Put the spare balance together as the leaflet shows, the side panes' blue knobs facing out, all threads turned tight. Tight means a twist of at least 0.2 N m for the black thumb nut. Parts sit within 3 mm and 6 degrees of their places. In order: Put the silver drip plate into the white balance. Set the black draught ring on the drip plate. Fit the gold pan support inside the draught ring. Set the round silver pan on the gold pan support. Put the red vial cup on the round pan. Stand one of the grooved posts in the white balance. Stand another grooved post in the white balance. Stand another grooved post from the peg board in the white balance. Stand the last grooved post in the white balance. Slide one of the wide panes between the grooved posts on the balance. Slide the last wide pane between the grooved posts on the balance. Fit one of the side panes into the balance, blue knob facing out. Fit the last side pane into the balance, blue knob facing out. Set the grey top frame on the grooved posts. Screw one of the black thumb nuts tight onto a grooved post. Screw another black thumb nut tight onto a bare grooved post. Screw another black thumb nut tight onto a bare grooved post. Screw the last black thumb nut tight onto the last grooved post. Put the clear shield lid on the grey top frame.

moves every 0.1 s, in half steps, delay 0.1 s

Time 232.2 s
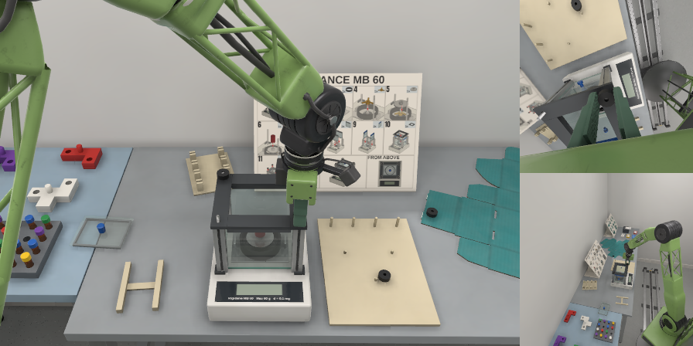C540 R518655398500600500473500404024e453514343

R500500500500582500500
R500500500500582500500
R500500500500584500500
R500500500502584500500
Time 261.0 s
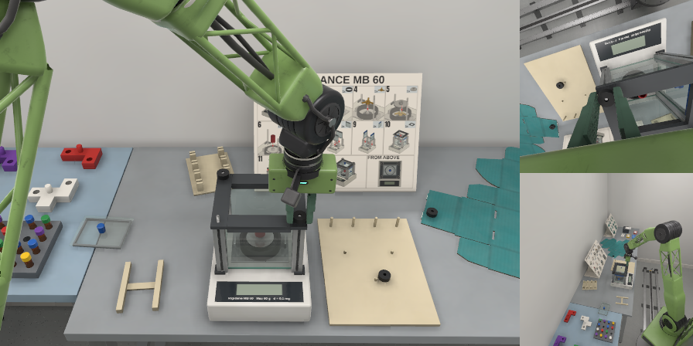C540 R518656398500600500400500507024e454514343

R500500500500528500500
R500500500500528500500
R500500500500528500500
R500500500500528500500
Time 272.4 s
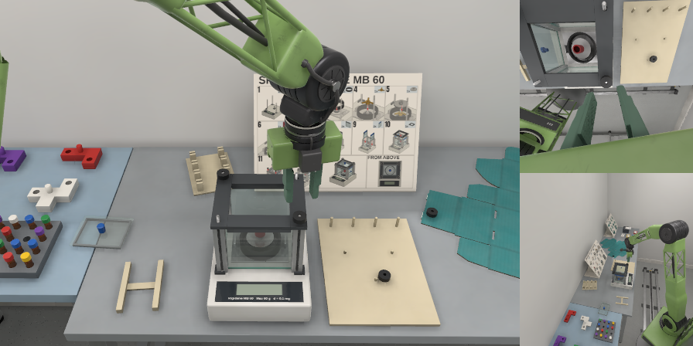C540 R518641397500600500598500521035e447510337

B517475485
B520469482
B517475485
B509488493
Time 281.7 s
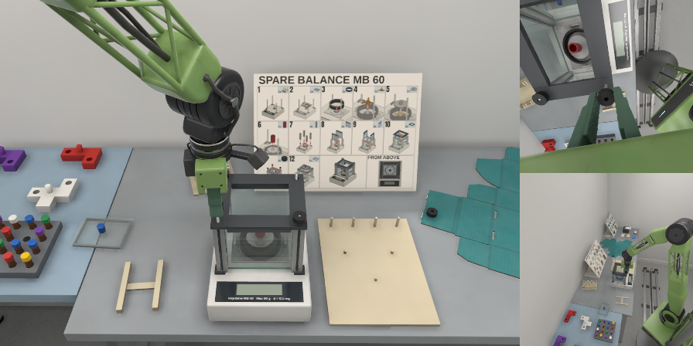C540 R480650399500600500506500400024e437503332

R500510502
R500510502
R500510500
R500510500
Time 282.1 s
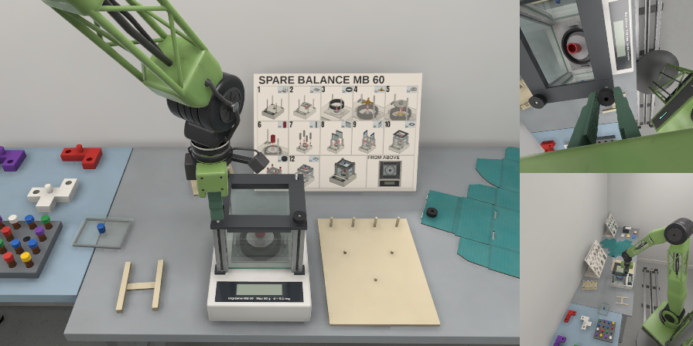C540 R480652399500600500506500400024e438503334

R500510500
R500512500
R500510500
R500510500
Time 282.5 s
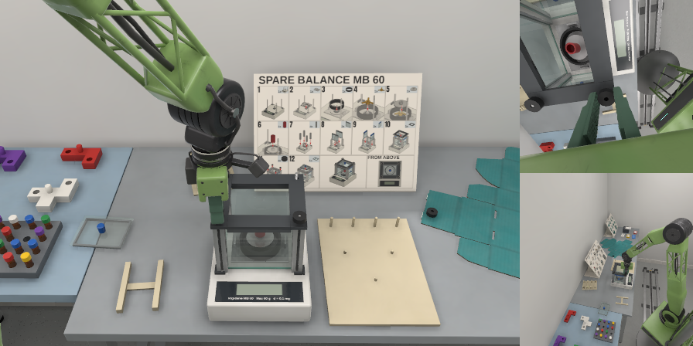C540 R480654399500600500506500400024e438504335

R500510500
hold
R500500500
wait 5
R500500500500534500500
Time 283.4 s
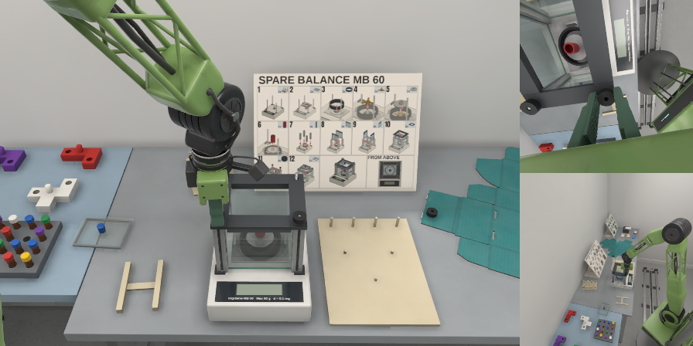C540 R480655399500600500506500400024e439504336

R500500500500566500500
R500500500498580500500
R500500500498582500500
R500500500500582500500
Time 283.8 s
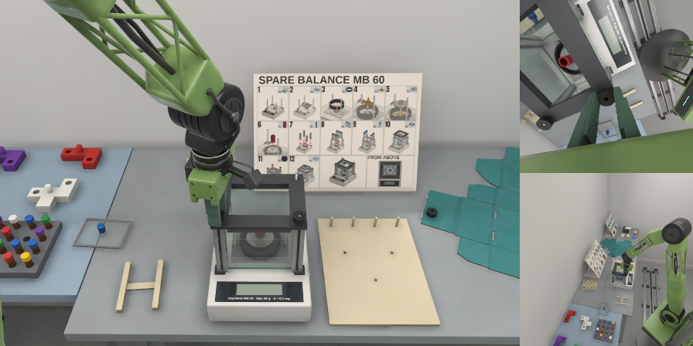C540 R480655399500600500468500405024e439504336

R500500500500582500500
R500500500498582500500
R500500500500580500500
R500500500500580500500
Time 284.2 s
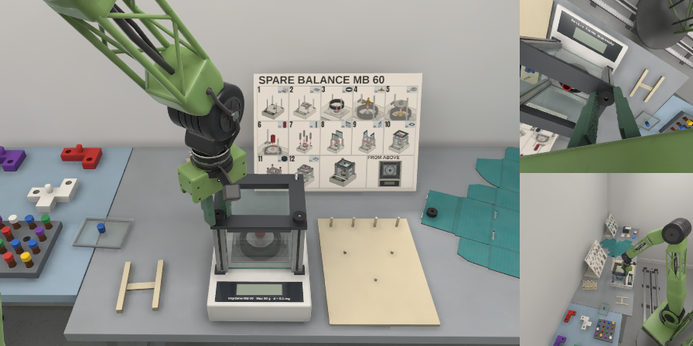C540 R480655399500600500416500446024e439504336

R500500500500582502500
R500500500500582500500
R500500500500582500500
R500500500500582502500
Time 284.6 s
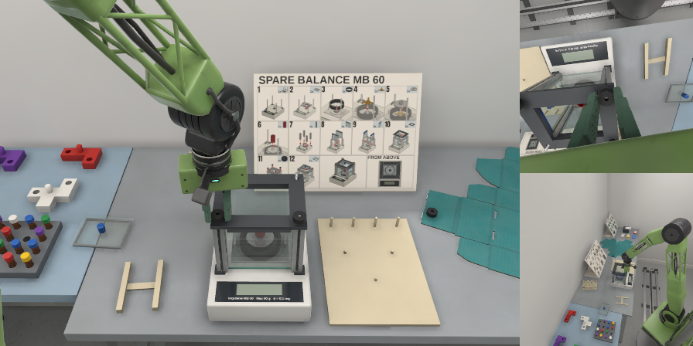C540 R480655399500600500400500496024e439504336

R500500500500582500500
R500500500500582500500
R500500500500582502500
R500500500500582500500
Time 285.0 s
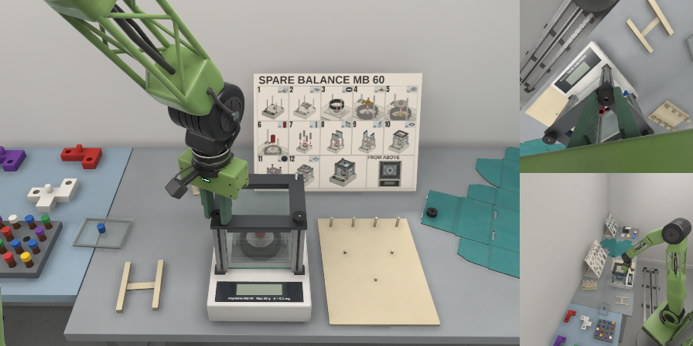C540 R480655399500600500420500560024e439504336

R500500500500582500500
R498500500500582500500
R500500500500580500500
R498500500500580500500
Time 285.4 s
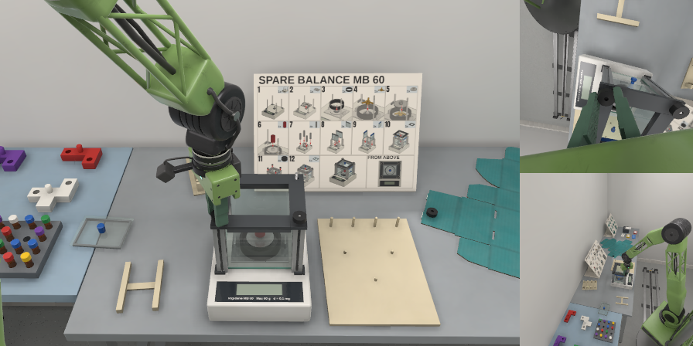C540 R480655399500600500461500592024e439504336

R500500500500582500500
R498500500500582500500
R498500500500582500500
R498500500500582500500
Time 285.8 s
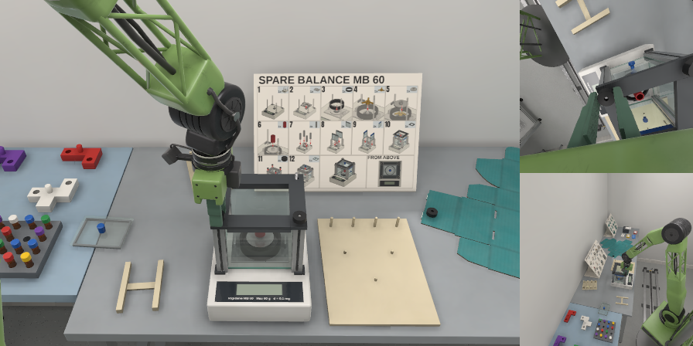C540 R480656399500600500527500596024e439504336

R498500500500582500500
R498500500500582500500
R498500500500582500500
R498500500500580500500
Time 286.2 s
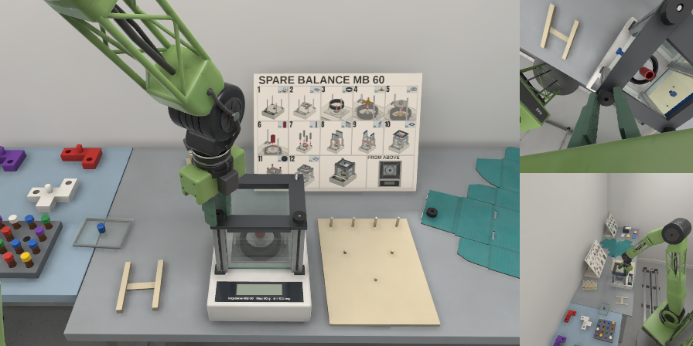C540 R480656399500600500572500569024e439504336

R498502500500580500500
R498502500500582500500
R498502500500582500500
R498502500500582500500
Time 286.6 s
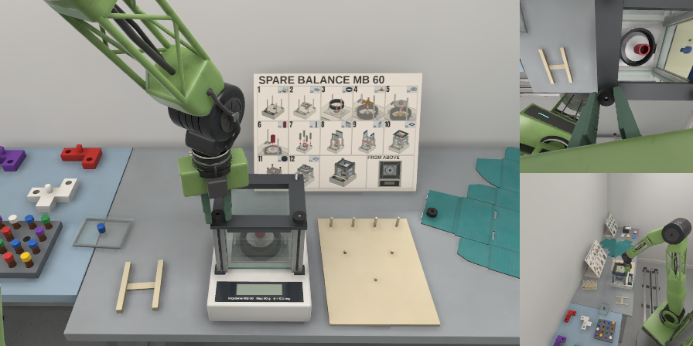C540 R480656399500600500600500509024e439504336

R498502500500572500500
R498502500500542500500
hold
hold
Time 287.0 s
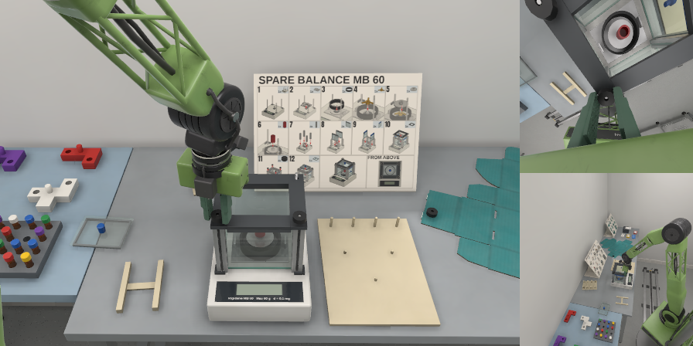C540 R480656399500600500595500469024e439504336

R500500500
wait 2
R500500500500500500500
hold
R500500500500492500510
R498500500500476500509
R498500500500456500500
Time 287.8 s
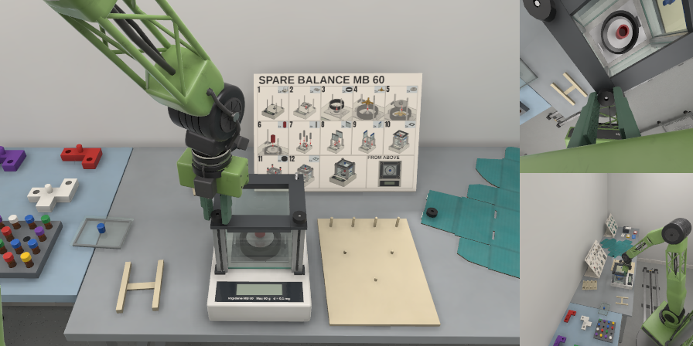C540 R480656399500600500596500472029e439504336

R500500500500434500500
R502500500500420500500
R500500500500418500500
R500500500500418500500
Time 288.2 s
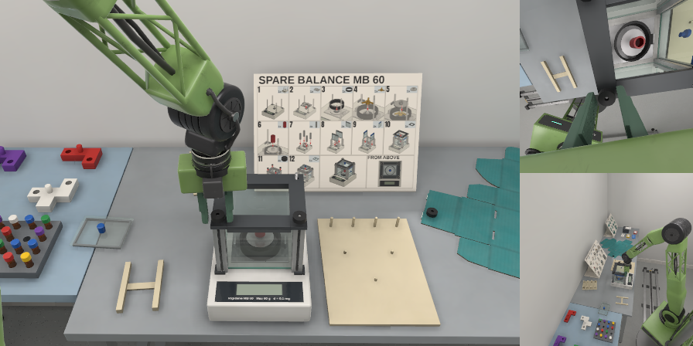C540 R480656399500600500599500514033e439504336

R500500500500416500500
R500500500500416500500
R500500500500416500500
R500500500500416500500
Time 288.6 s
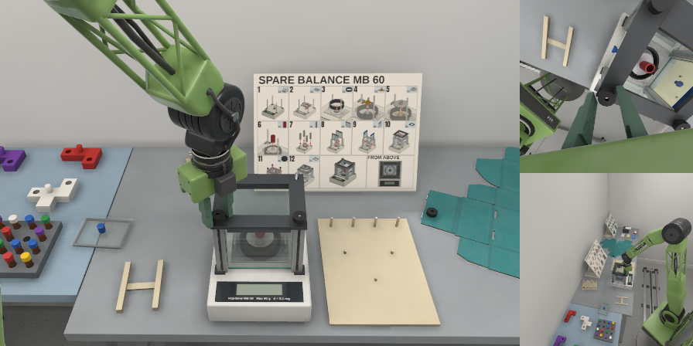C540 R480656399500600500573500569033e439504336

R500500500500418500500
R500500500500418500500
R500500500500416500500
R500500500500416500500
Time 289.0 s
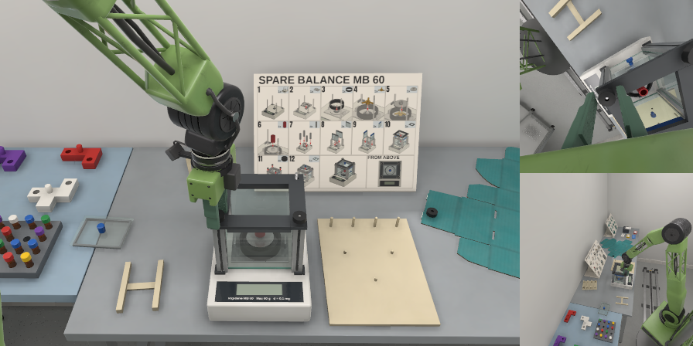C540 R480656399500600500512500599033e439504336

R500500500500416500500
R500500500500418500500
R500500500500418500500
R500500500500416500500
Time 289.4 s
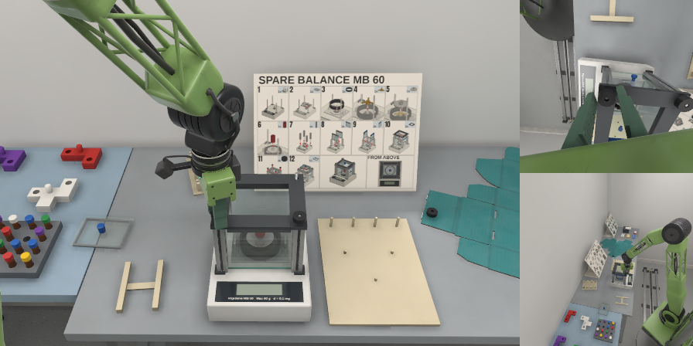C540 R480656399500600500459500591033e439504336

R500500500500416500500
R500500500500416500500
R500500500500416500500
R500500500500418500500
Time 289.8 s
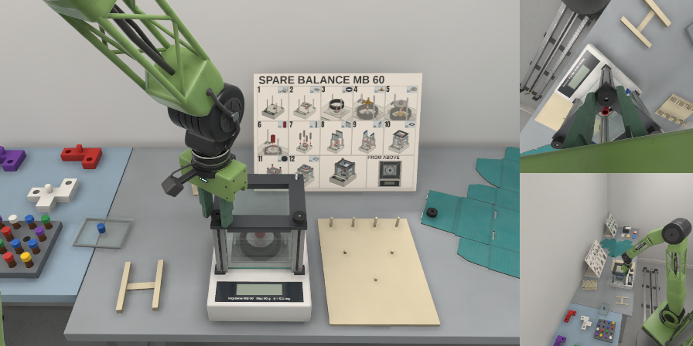C540 R480655399500600500410500544033e439504336

R500500500500418500500
R500500500500416500500
R500500500500416500500
R500500500500416500500
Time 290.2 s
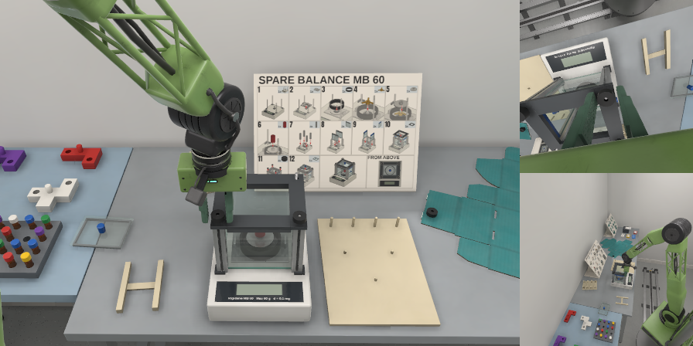C540 R480655399500600500400500492033e439504336

R500500500500416500500
R500500500500418500500
R500500500500418500500
R500500500500416500500
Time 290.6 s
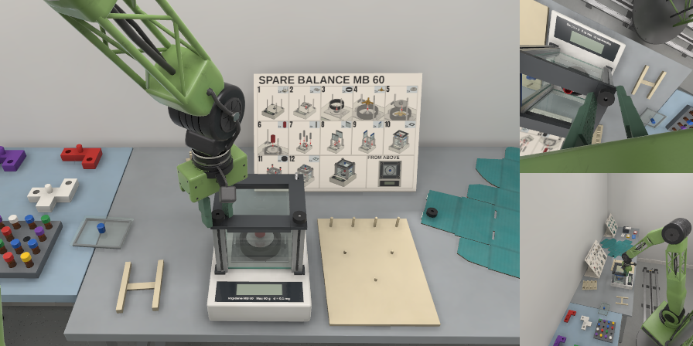C540 R480656399500600500424500436033e439504336

R500500500500416500500
R500500500500416500500
R500500500500418500500
R500500500500418500500
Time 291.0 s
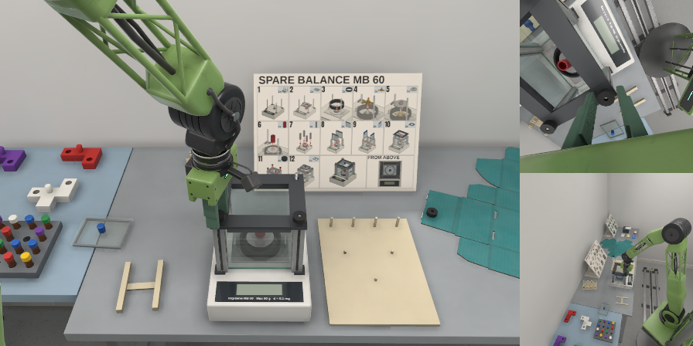C540 R480655399500600500475500403033e439504336

R500500500500416500500
R500498500502416500500
R500500500502416500500
R500500500500424500500
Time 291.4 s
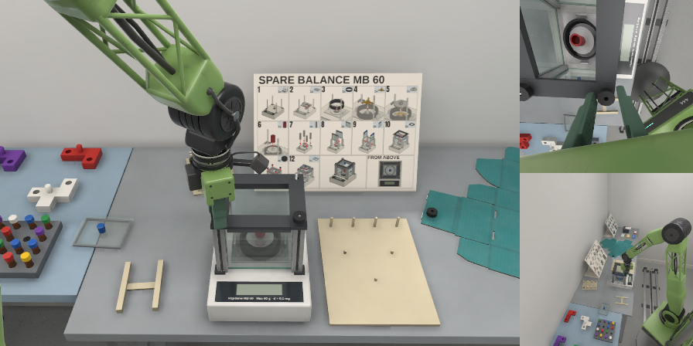C540 R480655399500600500536500407033e439504336

R500500502500454500500
hold
hold
R500500500500500500483
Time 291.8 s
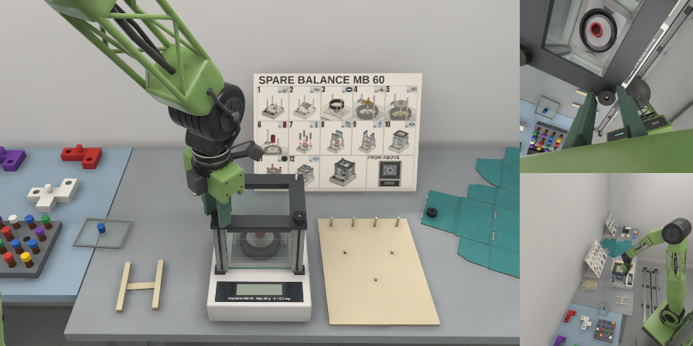C540 R480655399500600500566501425033e439504336

hold
hold
hold
hold
hold
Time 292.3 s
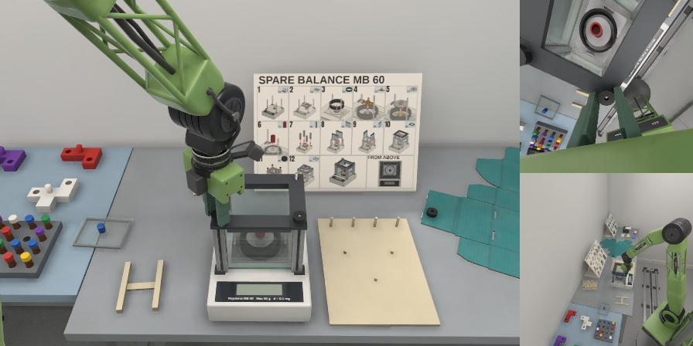C540 R480655399500600500566501425025e439504336

hold
hold
R500500500500508500500
R500500500500538500500
R500500500500568500500
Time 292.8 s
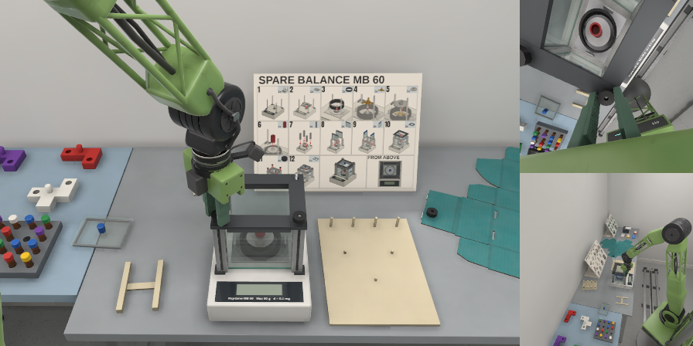C540 R480655399500600500565501424024e439504336

R500500500500580500500
R500500500498582500500
R500500500498582500500
R500500500500582500500
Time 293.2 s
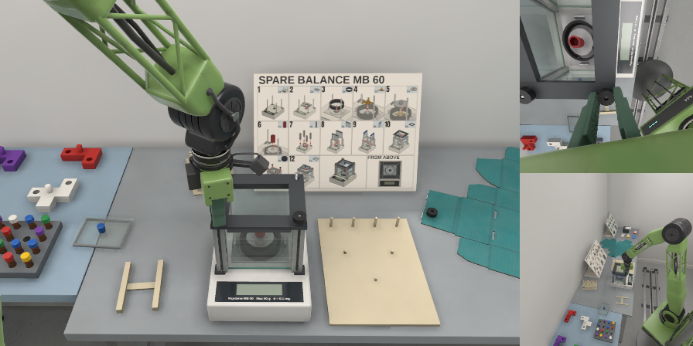C540 R480655399500600500516500401024e439504336

R500500500500582500500
R500500500500582500500
R500500500500582500500
R500500500500582500500
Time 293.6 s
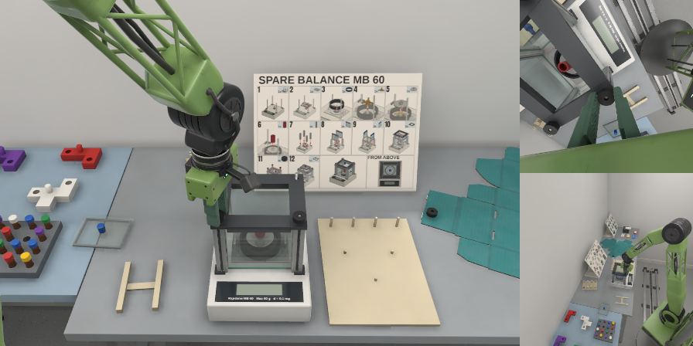C540 R480655399500600501450500413024e439504336

R500500500500582500500
R500500500500582502500
R498500500500582502500
R498500498500582500500
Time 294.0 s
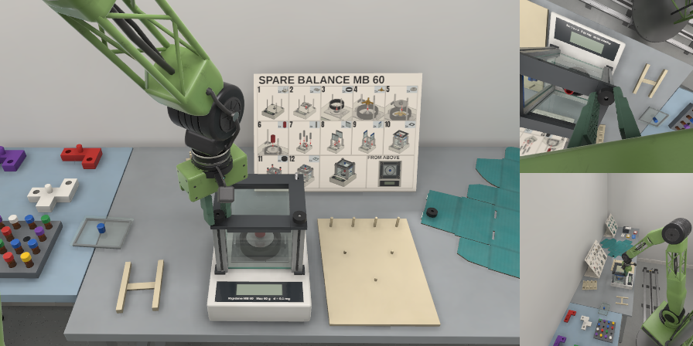C540 R480655399500600500410500457024e439504336

R498500498500582500500
R498500498500584502500
R498500498500584502500
R498500498500582500500
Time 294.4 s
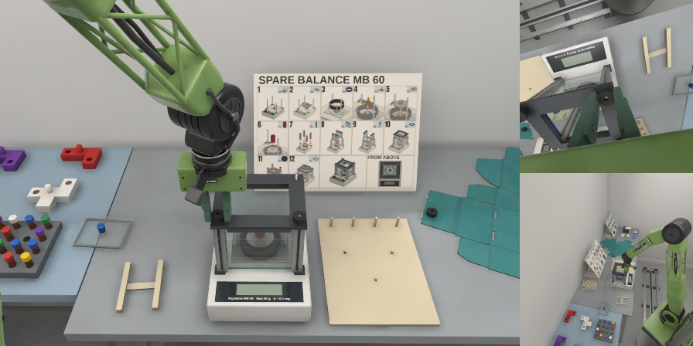C540 R480655399500600500400500509024e439504336

R498500500500582502500
R498500500500582502500
R498500500500582500500
R498500500500582502500
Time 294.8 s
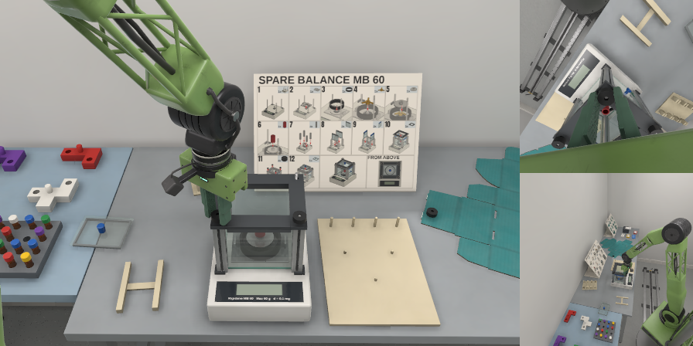C540 R480655399500600500423500564024e439504336

R498500500500582502500
R498502500500582500500
R498502500500584500500
R498502500500584500500
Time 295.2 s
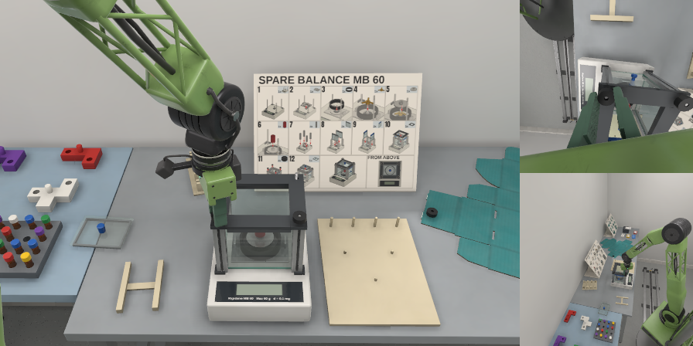C540 R480655399500600500481500598024e439504336

R498502500500582500500
R498502500500582500500
R498502500500582500500
R498502500500582500500
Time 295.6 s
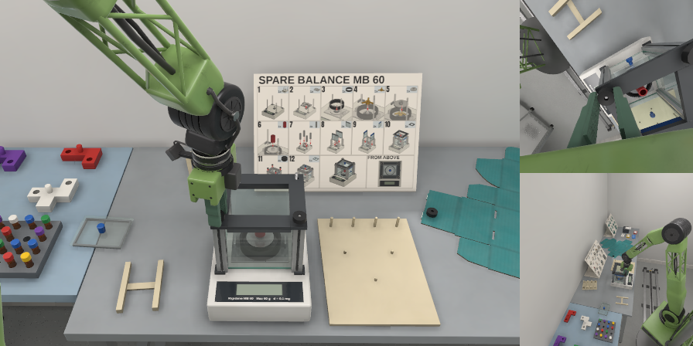C540 R480655399500600500534500594024e439504336

R498502500500582500500
R498502500500582500500
R498502500500584500500
R498502500500584500500
